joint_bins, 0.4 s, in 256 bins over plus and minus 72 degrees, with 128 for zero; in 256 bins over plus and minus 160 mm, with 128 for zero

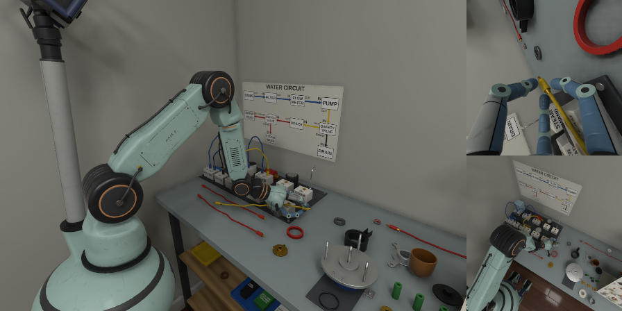R joints 5 43 121 -141 56 35, 544 -184 57, 67 -58 -46, 17 72 -68, 24, tips 0 -20 147, 17 10 147, -17 10 147. Torso joints 274. Base. Camera -154 -593 590, 62 69 -38, 73 -68 -5

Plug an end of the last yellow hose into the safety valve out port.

129 132 128 122 135 140 43 128 128 128 128 128 128 128 128 128 128 128 128 128
